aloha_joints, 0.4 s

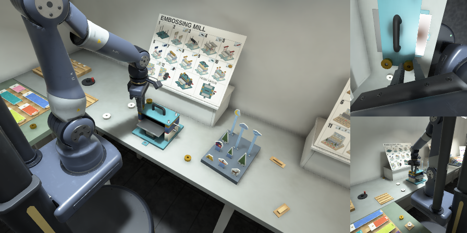R joints 11 9 117 0 54 57, 338 -53 116, 1 0 -100, -93 -38 -1, 25. Torso joints 454. Base. Camera -202 -535 702, 65 38 -66, 54 -84 5
[0.188, 0.154, 2.044, -0.003, 0.934, 1.000, 0.23, 0.454, 0.000, 0.000, 0.000]

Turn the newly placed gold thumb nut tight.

[0.192, 0.155, 2.043, 0.006, 0.937, 1.888, 0.14, 0.454, 0.000, 0.000, 0.000]
